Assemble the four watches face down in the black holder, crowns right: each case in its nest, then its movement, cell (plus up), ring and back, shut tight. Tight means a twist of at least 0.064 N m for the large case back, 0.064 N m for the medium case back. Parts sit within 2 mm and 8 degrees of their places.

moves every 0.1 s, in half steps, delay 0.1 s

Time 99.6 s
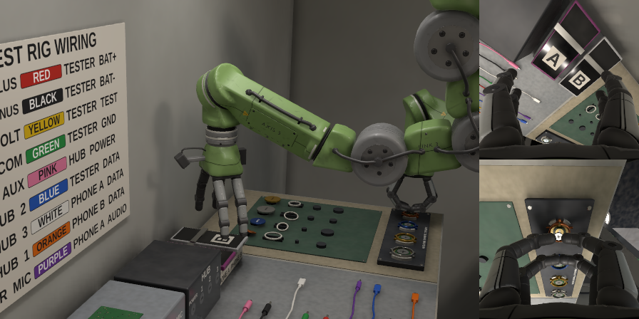C517 R605647628496599487596500471006t518489631i518511631m482507630r482494629e664597586 L490622553499600500465499594126t518574647i518426647m482426647r482574647e560584533

R501510502
R501510502
hold
R499504503
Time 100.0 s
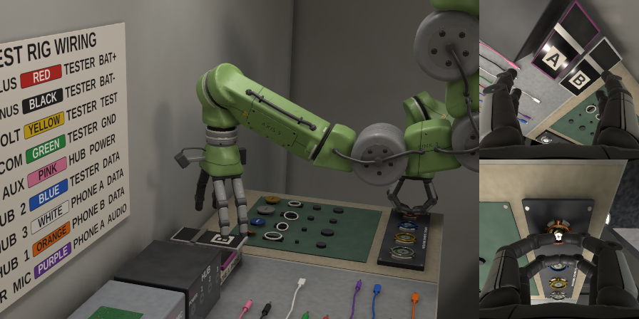C517 R605648628496599487596500471006t518489631i518511631m482507630r482494629e664598586 L490622553499600500465499594126t518574647i518426647m482426647r482574647e560584533

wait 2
R499504503t500502499i500496498m500498499r500502499
Rt500500499i500499500m500499500r500501500
Rt500499500i500501500m500501500r500499500
Rt500498500i500502500m500502500r500498500
R499498503t500497501i500503500m500503500r500498500
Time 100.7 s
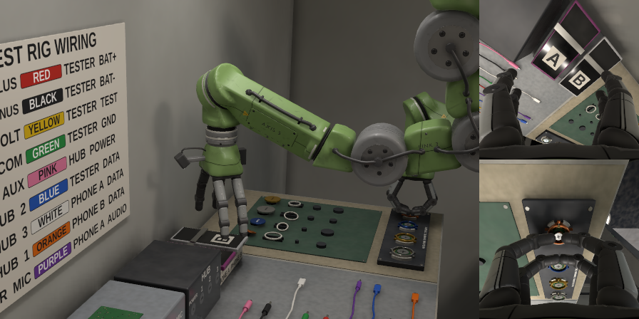C517 R605649628496599487596500471007t518488631i518511631m482507630r482493630e664598586 L490622553499600500465499594126t518574647i518426647m482426647r482574647e560584533

R500494504t500498500m500505500r500494500
hold
R501500502m500504501r500495501
hold
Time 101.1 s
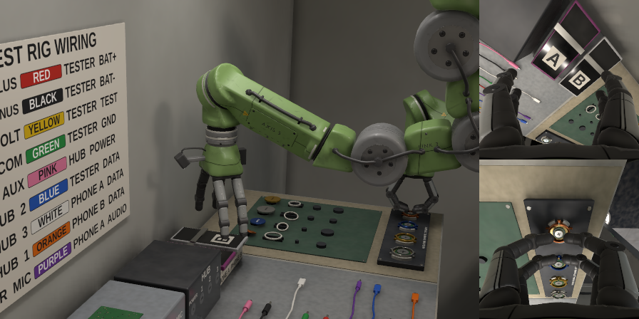C517 R605647628496599487596500471012t518486631i518514631m482512630r482488630e664598586 L490622553499600500465499594126t518574647i518426647m482426647r482574647e560584533

hold
R487496498500498500500t500498500i500502500m500503500r500497500
R472488494500494500500t500493500i500507500m500508500r500492500
R454488486503490501500t500487501i500513500m500513500r500487500
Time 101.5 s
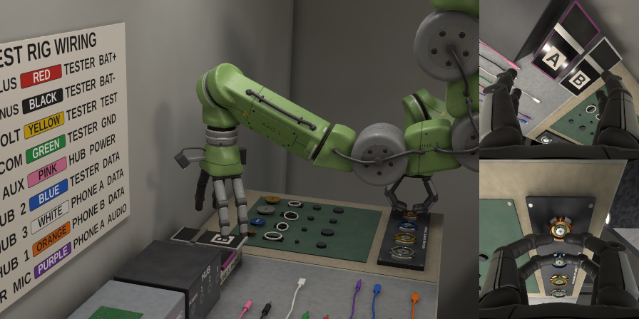C517 R602646627496599487596500473016t518484631i518516631m482516631r482484631e664597588 L490622553499600500465499594126t518574647i518426647m482426647r482574647e560584533

R438490480503486501500t500487501i500513499m500513500r500487500
R424492472503484501500
R413494469503482501500t500497500
R407496468504480502500t500500499
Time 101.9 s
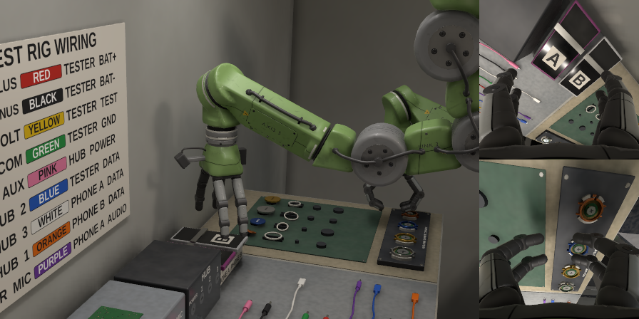C517 R587644621498599490599501484041t518471632i518528630m482528631r482472631e657599597 L490622554499600500465499594126t518574647i518426647m482426647r482574647e560584533

R406498466504482502500
R409500467504482502500t500500499
R409502467502482503500
R407502468501482502500
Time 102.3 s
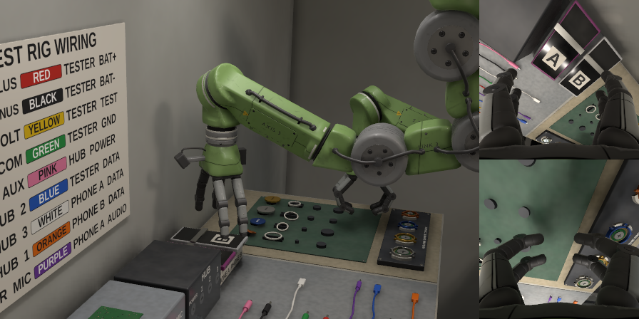C517 R568643613498600493600502498041t518472630i518529630m482529631r482471631e641600603 L490622553499600500465499594126t518574647i518426647m482426647r482574647e560584533

R407504468503482501500
R407506468504480502500
R407506468504480502500
R407508471504482502500
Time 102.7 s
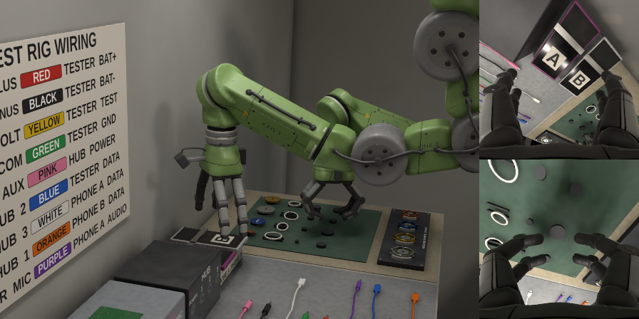C517 R548644606500600495599501512041t518471630i518529630m482529631r482471631e623598603 L490622553499600500465499594126t518574647i518426647m482426647r482574647e560584533

R407510471503482501500
R411512470503482501500
R415514473504482502500
R431518479502482503500
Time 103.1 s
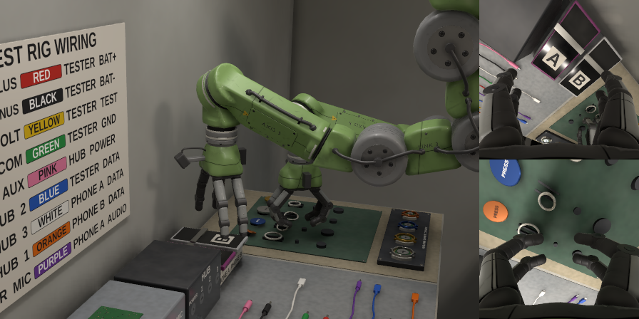C517 R530646599501600499597499525041t518471630i518529630m482529631r482471631e605594601 L490622553499600500465499594126t518574647i518426647m482426647r482574647e560584533

R447518486501486502500
R467520492501490502500
R483518499501494502500
R494512501
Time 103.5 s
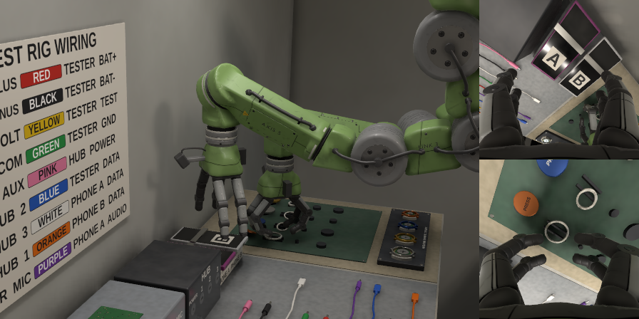C517 R522649596501600500595499533041t518471630i518529630m482529631r482471631e598592600 L490622553499600500465499594126t518574647i518426647m482426647r482574647e560584533

hold
hold
R502512503
R501518502
R501520502
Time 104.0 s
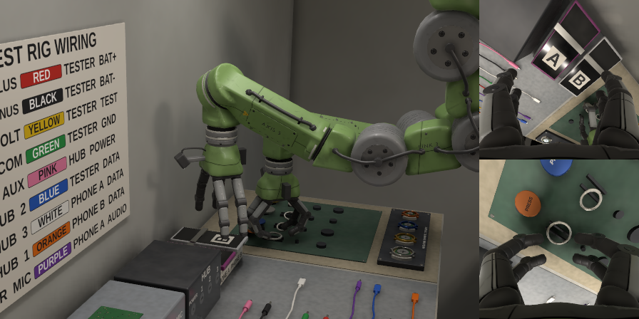C517 R521651596500600500595500533041t518471630i518529630m482529631r482471631e598592600 L490622553499600500465499594126t518574647i518426647m482426647r482574647e560584533

R499514503
R499508503499500503500
hold
R501502502500500500500
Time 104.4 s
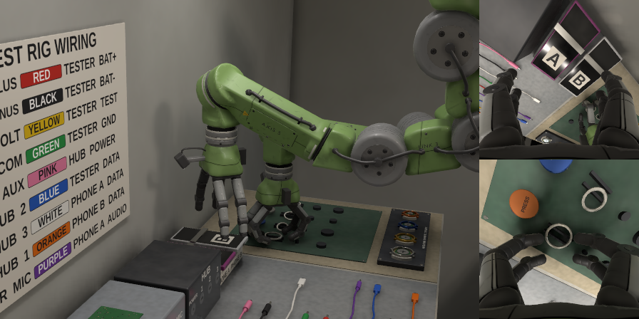C517 R521653596499600500594501533041t518471630i518529630m482529631r482471631e599593600 L490622553499600500465499594126t518574647i518426647m482426647r482574647e560584533

hold
R499502503
Rt500503500i500498500m500497500r500503500
Rt500505500i500495500m500495500r500505500
Rm500495500
